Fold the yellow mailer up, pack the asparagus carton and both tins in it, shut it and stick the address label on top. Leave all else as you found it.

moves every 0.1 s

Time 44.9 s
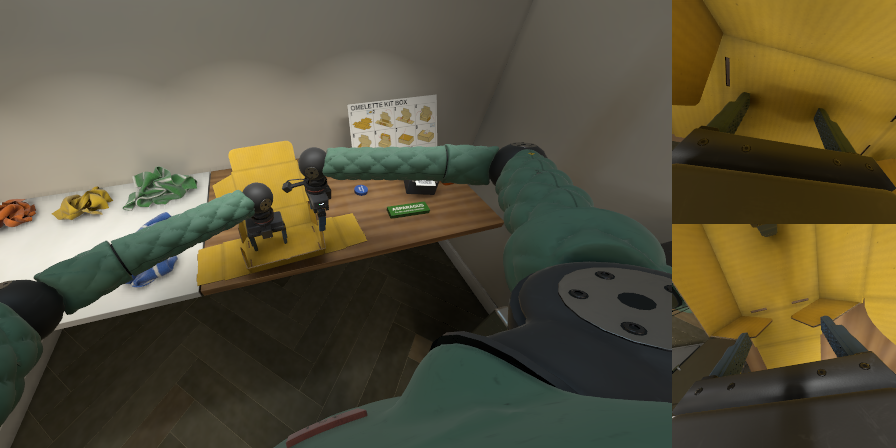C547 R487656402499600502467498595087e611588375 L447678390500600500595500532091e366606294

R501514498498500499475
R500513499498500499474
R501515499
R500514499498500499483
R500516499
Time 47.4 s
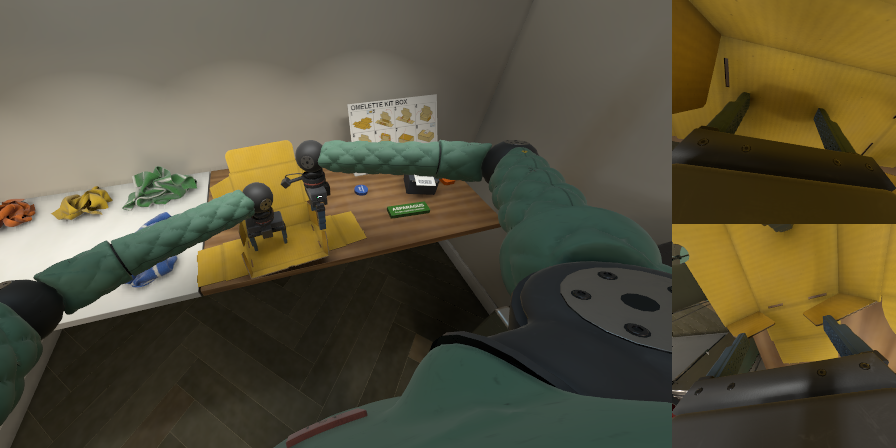C547 R488654399505599484470517594103e607587377 L447678390500600500595500532090e366606294

hold
hold
R503503493496498499507
R506505489494497498500
R506506487493497497500
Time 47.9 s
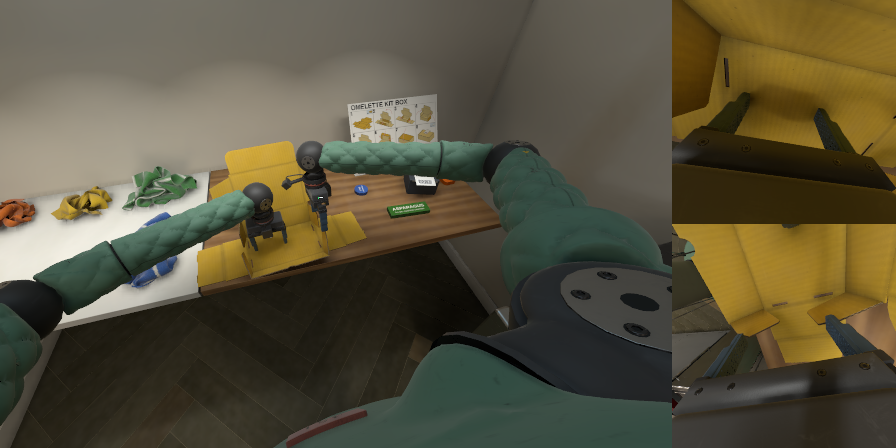C547 R490654397507598481468520593109e608587376 L447678390500600500595500532090e366606293

R505508487493498497500
R503510489498500500500
R502512490504500502500
R502511494508500503500
R500508498508500503500
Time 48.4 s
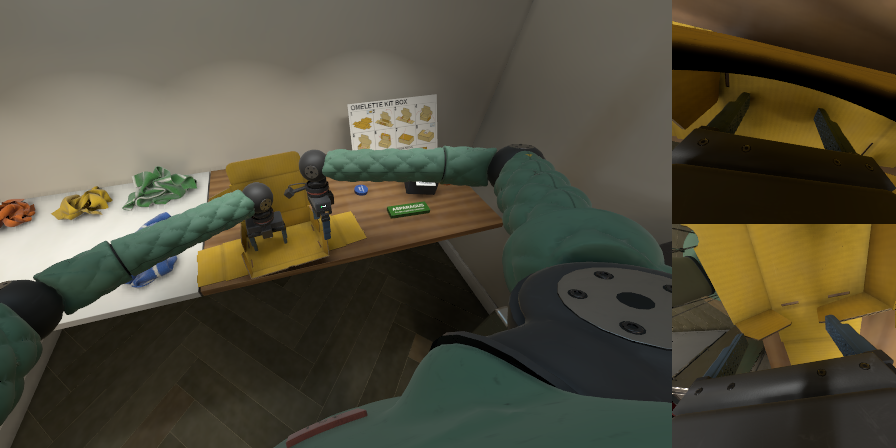C547 R491658392506598482467519592109e611588375 L447678390500600501595500532090e366606294

R498503505508500502500
R495500511508500503500
R494500514508500503500
R494501515507500502500
R494502515505500502500
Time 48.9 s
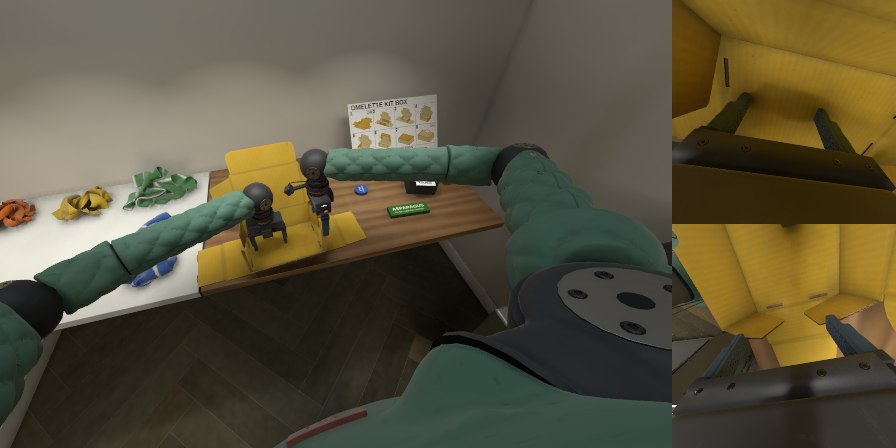C547 R489656398502600496466504594110e611588375 L447678390500600501595500532090e366606294

R494503513503500501500
R497504508
R499505502500500500500
hold
hold
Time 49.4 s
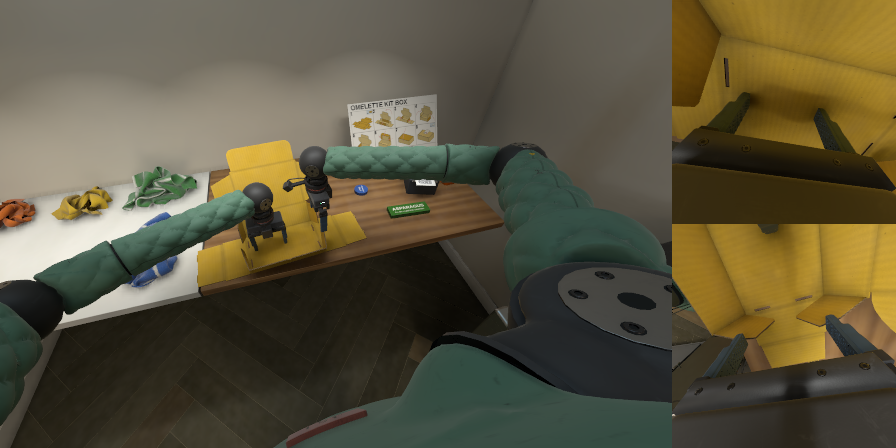C547 R488656402500600501467499594110e611587375 L447678390500600500595500532090e366606294

R500506498
R500508499499499499478
R500510499
R500512498499500500460
R500513498499500500469
R500512498499499500471
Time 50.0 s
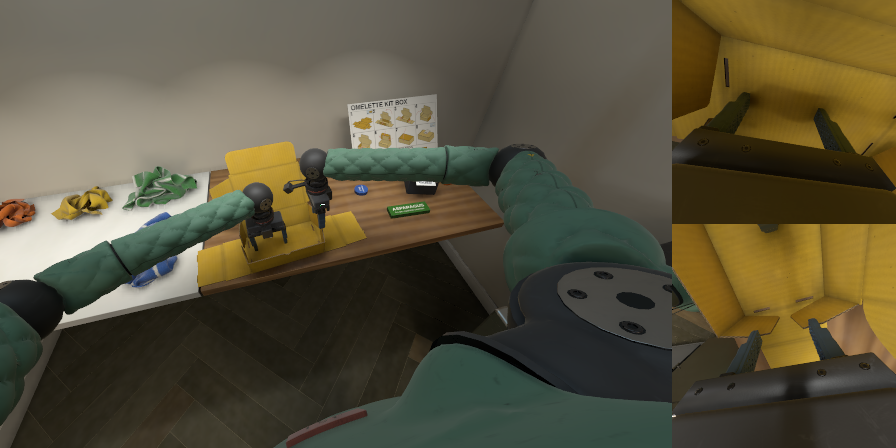C547 R488658402500600500467499594065e611588375 L447678390500600500595500532090e366606294

R500513498
R500512499500500499482
R500514499
R500511499500500500489
hold
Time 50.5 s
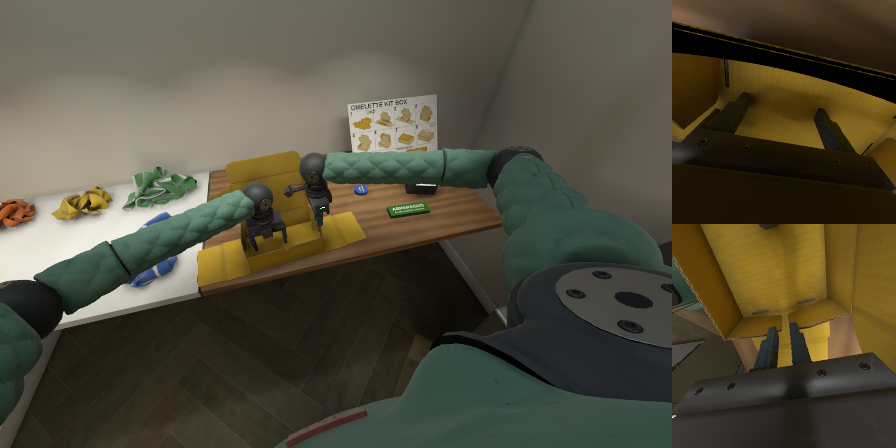C547 R488661402500600500466500594014e610590375 L447678390500600501595500532090e366606294

hold
hold
L499497497500499500500
L499484498501498500481e498492503
Re495501502 L495462496507498502500
L490444492513499505465
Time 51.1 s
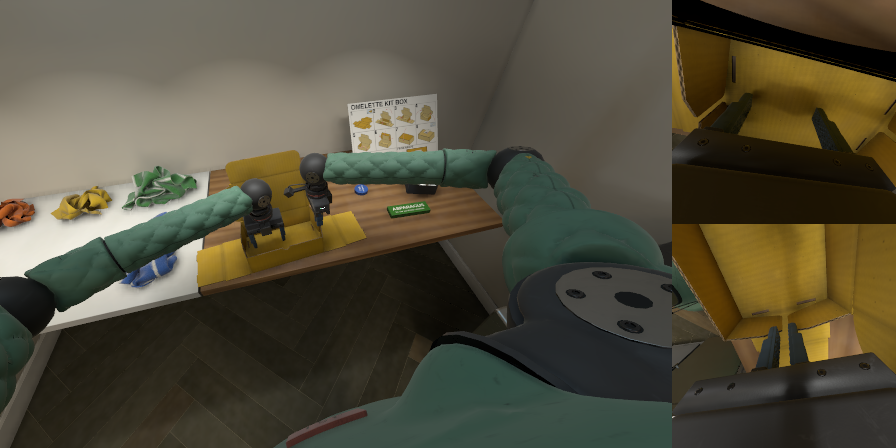C547 R488661401500600500466500594013e610589374 L446673389499600502594500534085e362602293

L482448482519500507500
L475459474523500508490
L469483466524500509500
L467501466523500509496e467503456
L475521484515500506500e483511471
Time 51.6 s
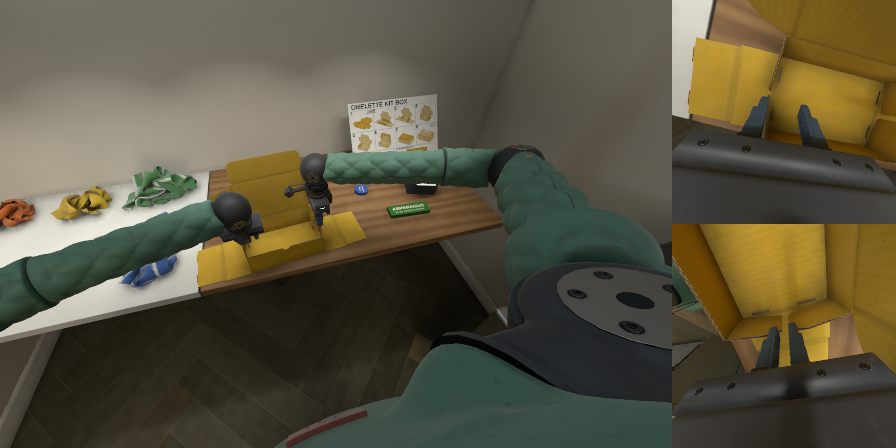C547 R488661402500600500466500594014e611589375 L433655376485589542594500534042e343596275

L486533505507500502497e501515491
L493539518e511517504
L494536519500500500486
L497523511
L499508504500500500486
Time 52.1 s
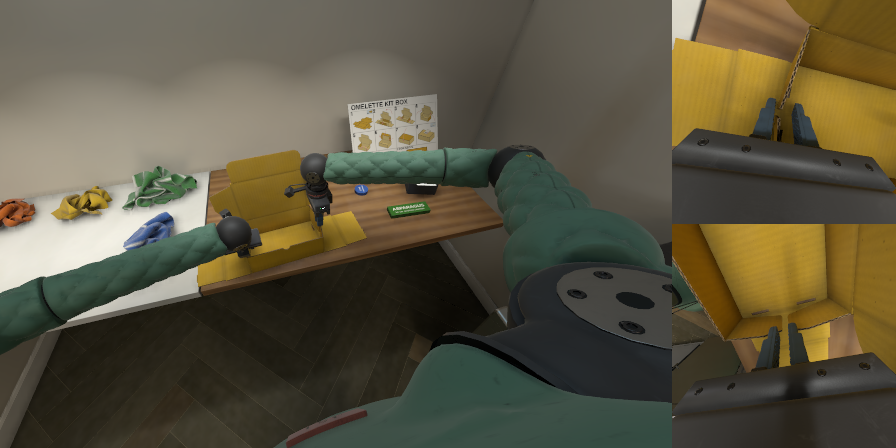C547 R488662402500600500466500594013e611589374 L429672382483587547594500534025e345603273

L501500500
L502500499500500500490
hold
R500506498500500500494 L500500499
R500501498
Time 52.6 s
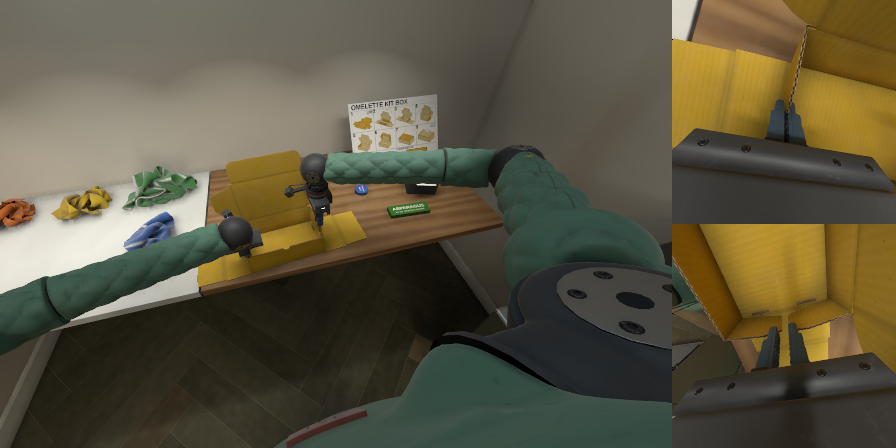C547 R488661402500600500466500594014e611589375 L429672383483587547594500534003e346603274

R501494499500502500500
R509482502500510500500
R519473506500521500495
R534481511500533500500
R546496515500542500500
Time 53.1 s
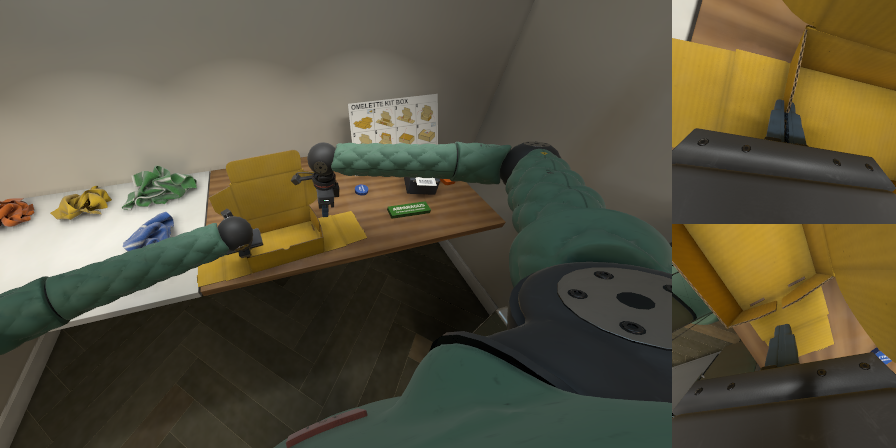C547 R494655403500600500486500599000e619585371 L429672382483587547594500534003e346603273

R549508516500547500500e529496484
R545514515500548500500
R538519514500547500500
R536523513500548500500
R535524512500547499500
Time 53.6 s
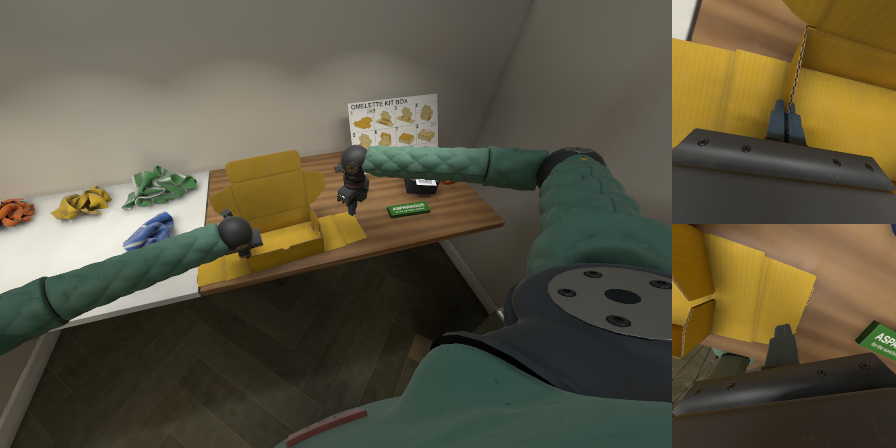C547 R517661412500600500565501576000e633584362 L429672382483587547594500534003e346603273

R533523511500544499500e510503491
R521514506500528500500
hold
R500499499
R499498499501500500500
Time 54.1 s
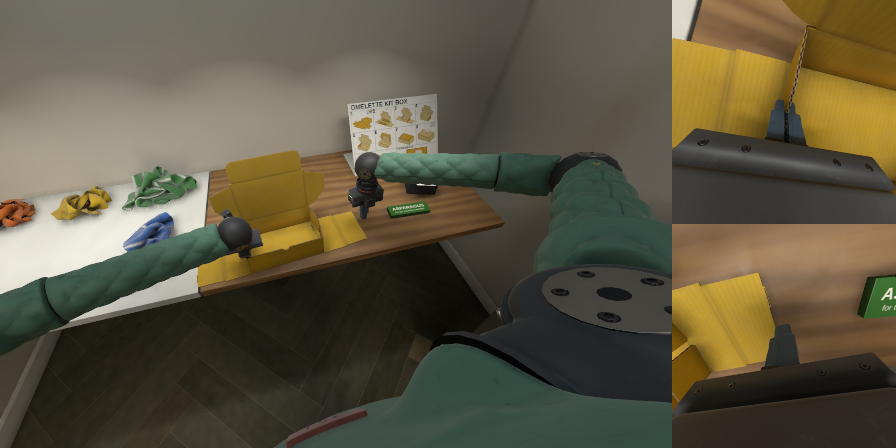C547 R528670416500600499594500534000e637584358 L429672382483587547594500534003e345603273

R499499499
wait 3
R500498498
hold
hold
R499498498
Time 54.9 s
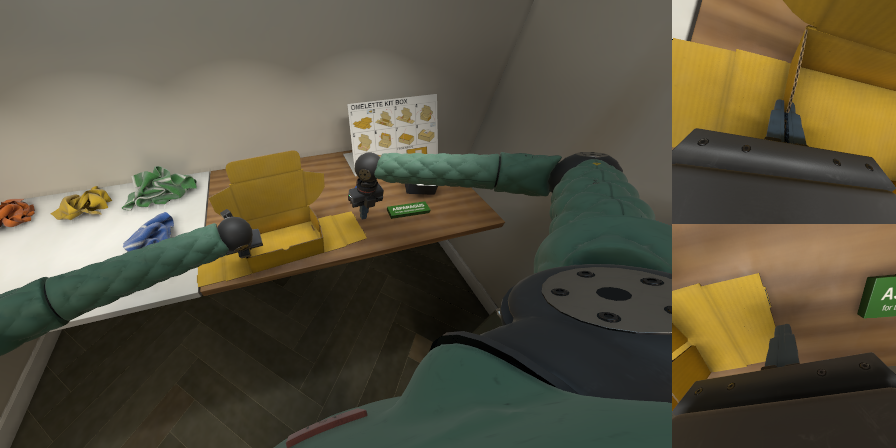C547 R528670416500600500594500534000e637584358 L429672382483587547594500534003e346603273

hold
hold
R499511498
R499522498
R499521498
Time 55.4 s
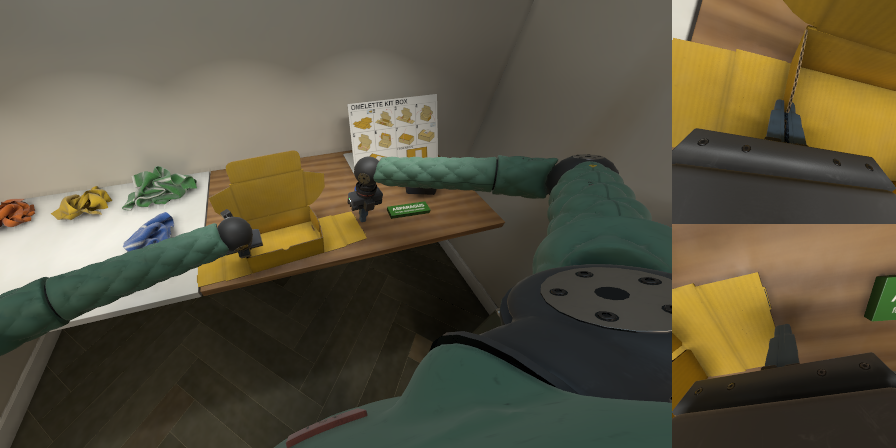C547 R528675415500600500594500534000e637586358 L429672383483587547594500534003e346603273

R499512499
R498504498
R497500497
R496498497
R496498497
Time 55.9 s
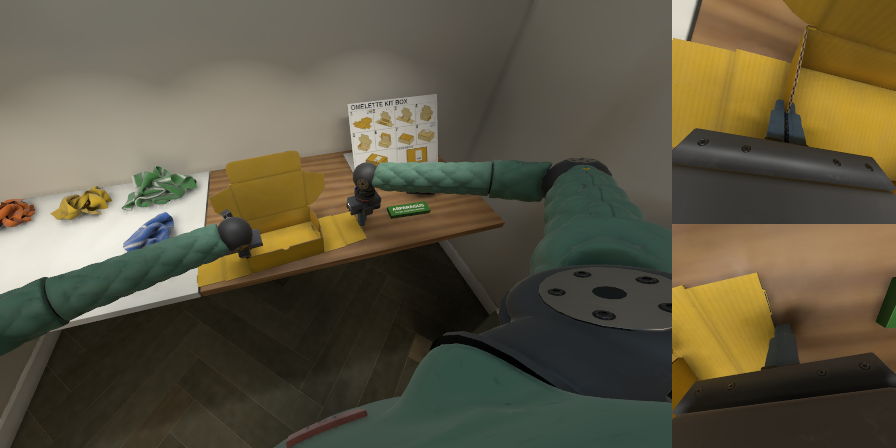C547 R527678415500600500594500534000e635588359 L429672383483587547594500534003e346603273

R497496498
R498494498
R498492498500500500500
R498491498
R498490498499500502500
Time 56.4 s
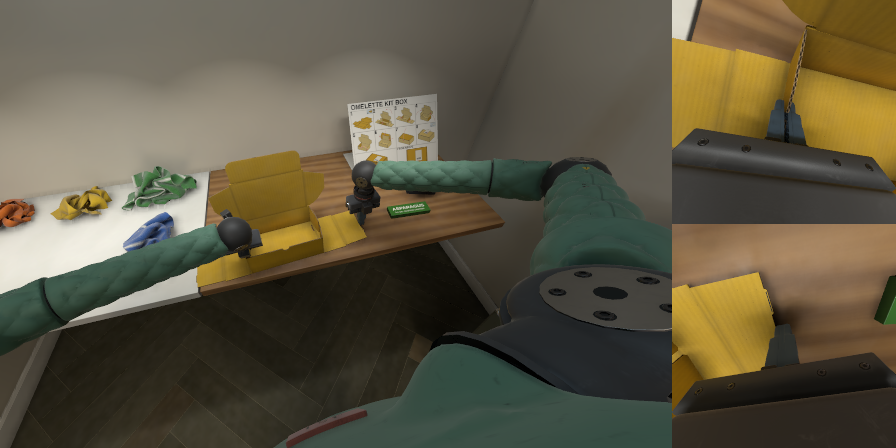C547 R526676415500600500594500534000e635587359 L429672382483587547594500534003e345603272

R498489498498500505500
R497488498497500508500
R496487497496500512500
R494487496494500517500
R493487496492500521500
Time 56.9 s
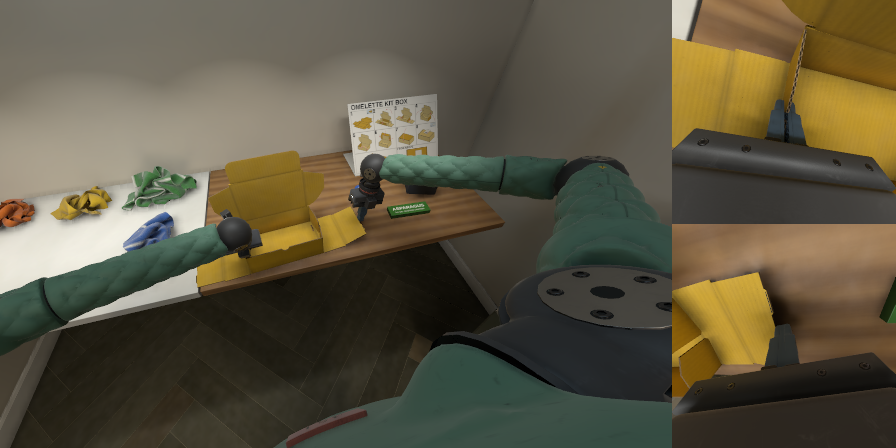C547 R525671414483598493592518533000e641585355 L429672382483587547594500534003e345603272

R491488496492500521500
R490489495493500520500
R486491493494500519500
R484493493494500518500e499507499
R483496492493500520500
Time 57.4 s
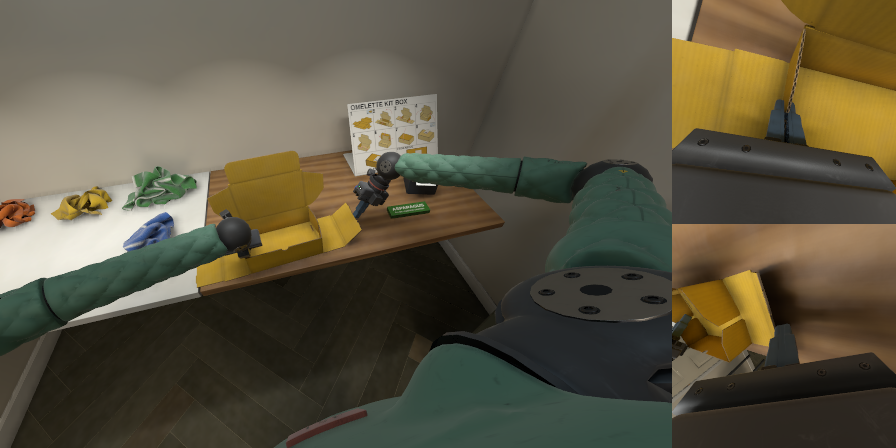C547 R519666413450585482580553529000e646584351 L428672383483587547594500534003e345603273

R483499493492500521500
R486504494493500519500
R487509494495500515500
R490513494498500505500
R491514495502500496500
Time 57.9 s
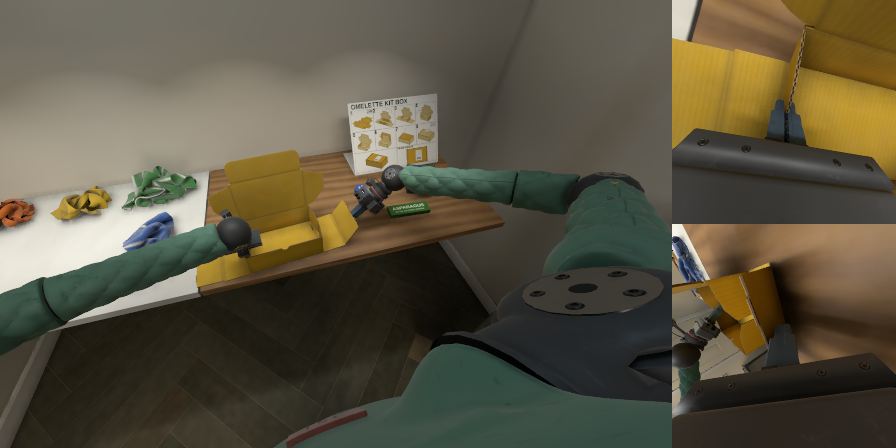C547 R513669410430566474562575522000e645590349 L428672382483587547594500534003e345603272

R492513496504500490500
R494511496505500487500
R497508497505500487500
R498504498504500488500
R497495498
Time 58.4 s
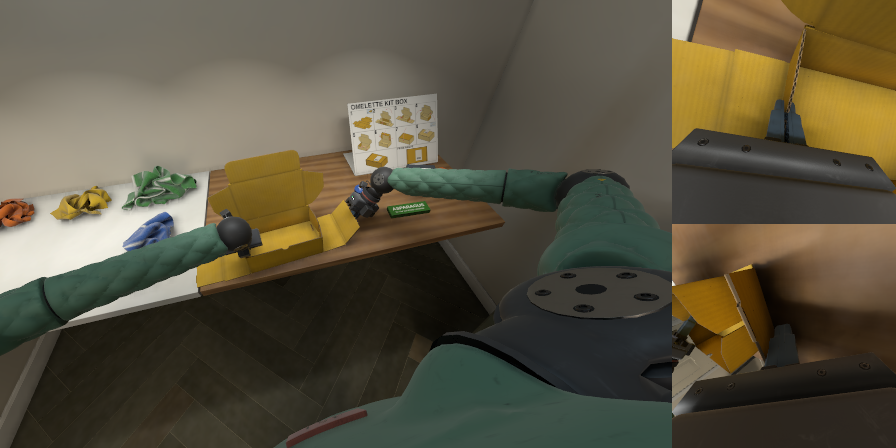C547 R511675409444580479575560527000e641591353 L429672383483587547594500534003e345603273

R496487497501500499500
R494482496499500503500
R491480496498500505500e496498504
R488479495498500507500e496501503
R486479494497500509520e496506501
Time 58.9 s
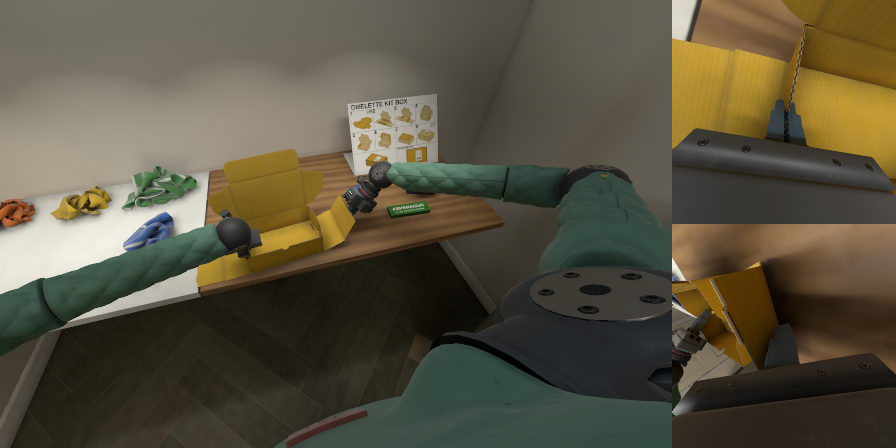C547 R507667408440577478572564526000e642588353 L429672382484586548594499534003e345603272

R486484493496500510500e495509501
R486489494496500511540
R486496494496500512528
R485499494496500512524
R484501493496500510500
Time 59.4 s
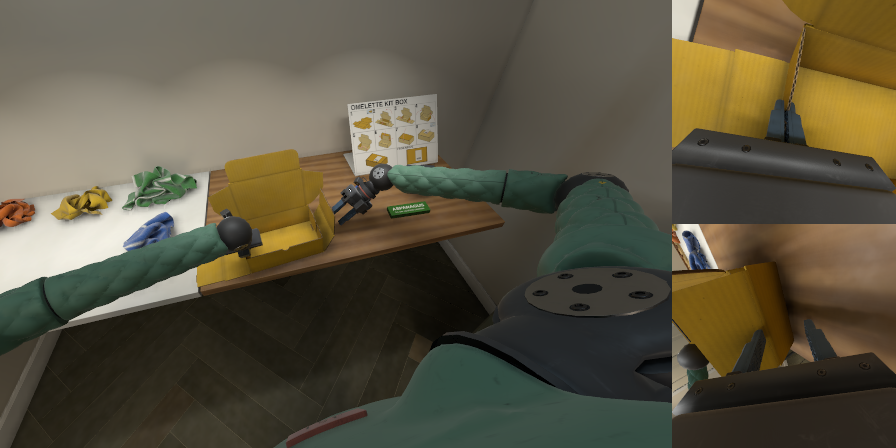C547 R500663406426562473558579521062e641593352 L429672383483586547594500534003e345603273

R482501492497500509506
R481499491
R480496491500500500504
R481492492501500497500
R482489492502500497500
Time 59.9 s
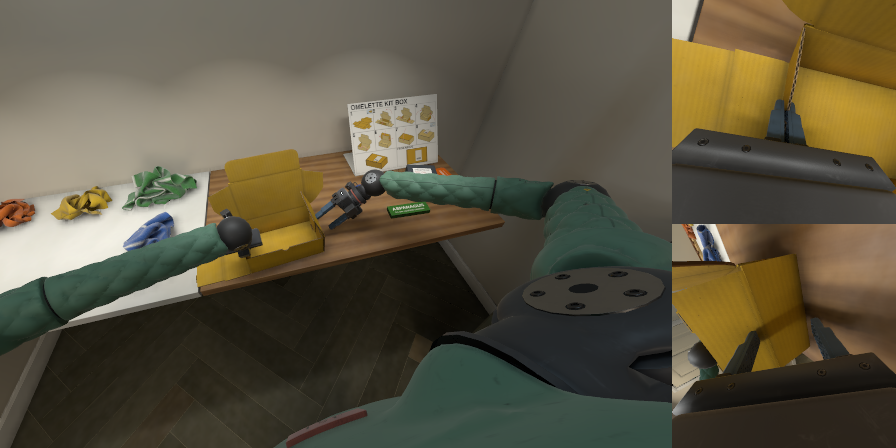C547 R491662402422556471553583519072e637598353 L429672383483586547594500534003e345603273

R482488492502500496500
R481489492502500494500
R482491492502500493500
R486494493503500492490
R492500495504500489500e485494514
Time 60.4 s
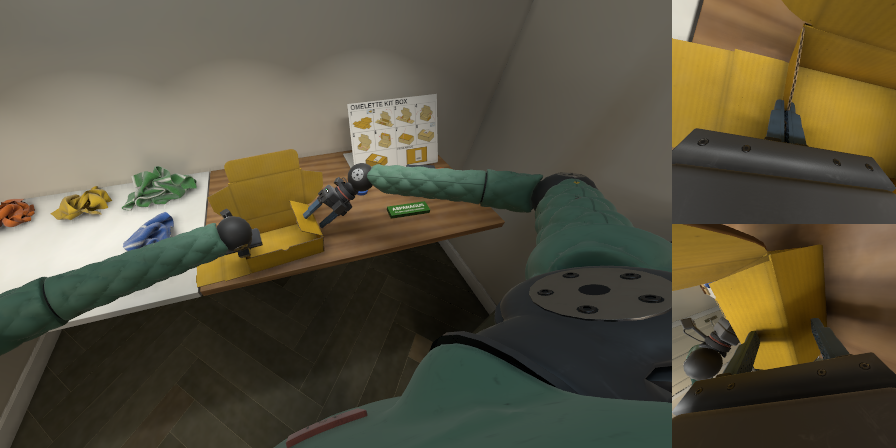C547 R483658399429565474561576522066e633596358 L429672383483586547594500534003e345603273

R497506498505500486490e484493515
R499509499506499485500e482495515
R501510499506500484495
R501510499507501483500
R501509499509501484495
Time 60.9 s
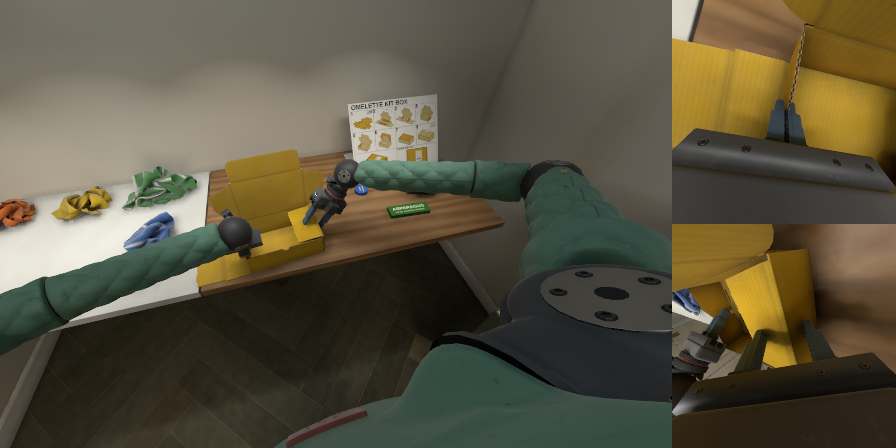C547 R482662399448583481579555528052e627592364 L429672383483586547594500534003e346603273

R500509500512503486500
R500509501516505487494
R500510502519506488500
R500512502521505489493
R501513502521504489500
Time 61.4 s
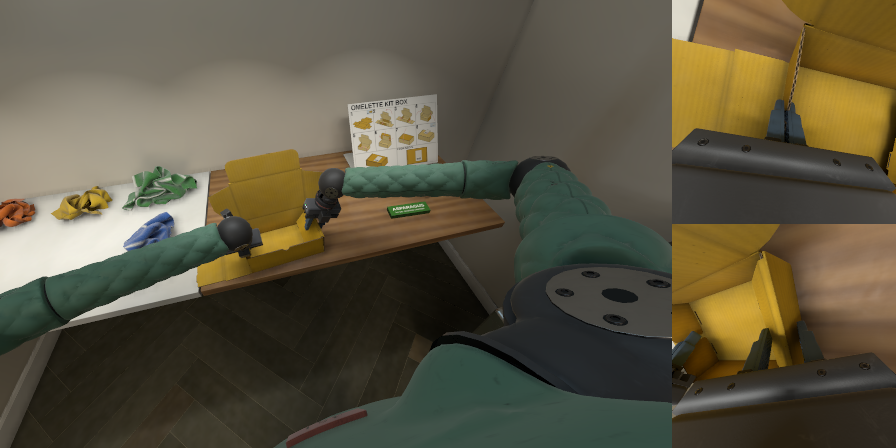C547 R483667401468594511590527533035e622592367 L429672383483587547594500534003e346603273

R501513502521503490493
R502509503522502490500
R502507502521501490494e482510506
R502501502514501493500
R504499501505501497490
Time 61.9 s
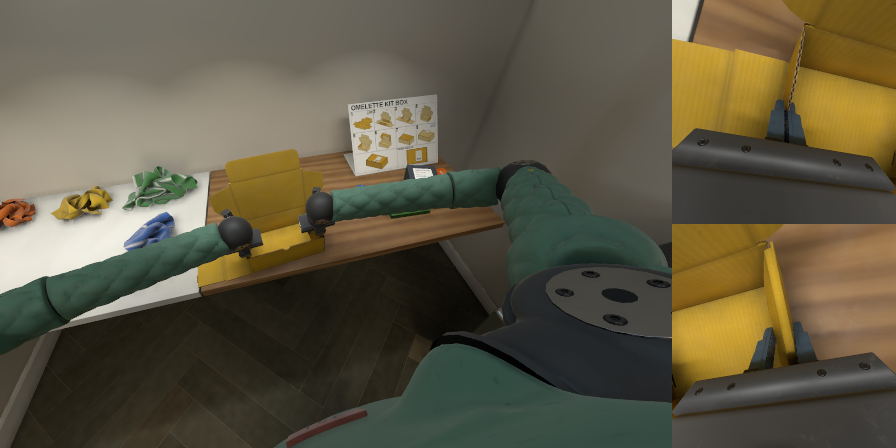C547 R483671402483588543594501535026e616596370 L429672383483587547594500535003e346603274

R505497501
R506495502500500499490
R505494502500500498490
R504493501500501498491
R502495499500501498493
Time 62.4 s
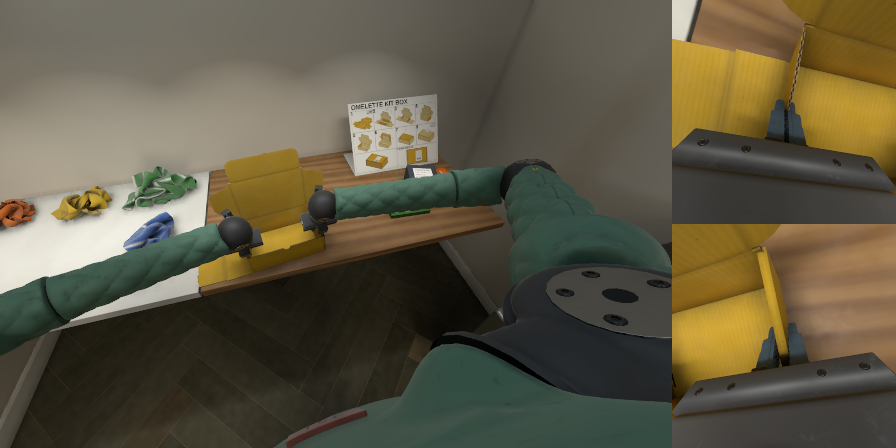C547 R485669403483588544594501535011e618595369 L429672383483587547594499535003e346603273

R501496499500501499495
R500497499500500499495
R500497499500500500495
R500498500500501500508 L499502498500500501508
R499501502500500501500
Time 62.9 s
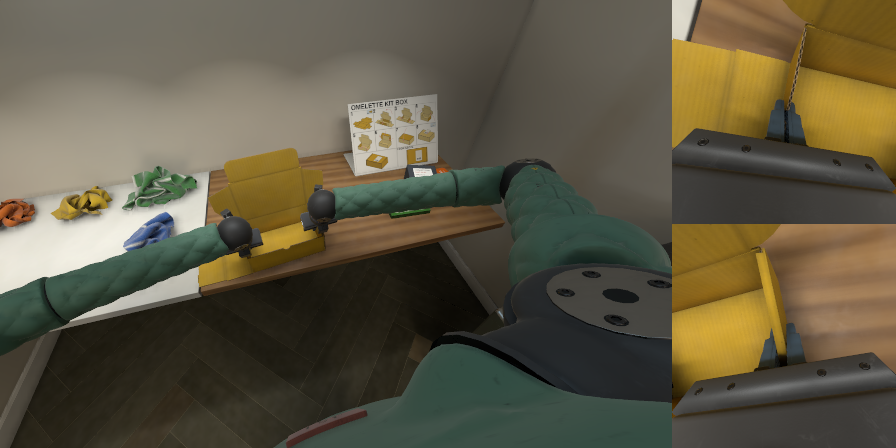C547 R486669403485588544594499535009e617594369 L429672383483587547594499535003e346603273

R499504504
R499507503500500501500
R500509502
R501510500 L500501498500501500508
R501512500
